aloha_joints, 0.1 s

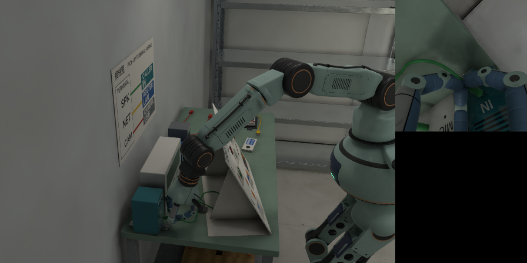R joints -34 66 56 -18 42 28, 595 380 34, 26 0 -96, 91 32 25, 2, tips 0 -5 134, 12 6 133, -8 4 132. Torso joints 297. Base. Camera 378 1297 797, 15 -89 -44, -99 -17 1
[-0.600, 1.145, 0.972, -0.313, 0.730, 0.480, 0.01, 0.000, -0.005, 0.134, 0.012, 0.006, 0.133, -0.008, 0.004, 0.132, 0.297, 0.000, 0.000, 0.000]

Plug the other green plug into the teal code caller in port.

[-0.594, 1.171, 0.915, -0.301, 0.758, 0.532, 0.00, 0.000, 0.002, 0.129, 0.003, 0.002, 0.127, -0.002, 0.001, 0.127, 0.297, 0.000, 0.000, 0.000]
